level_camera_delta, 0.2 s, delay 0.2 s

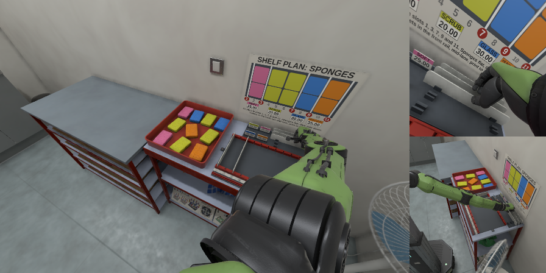R 518 659 620, 14 94 30, 44 -34 84, 13, tips 15 33 124, 24 61 126, 7 61 125, -10 40 66. Base. Head -49 46. Camera 716, 0 72 70, 100 0 0

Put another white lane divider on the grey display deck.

R498516497500500499499t500500500i500500500m500500500r500500500 B500500500 E500500
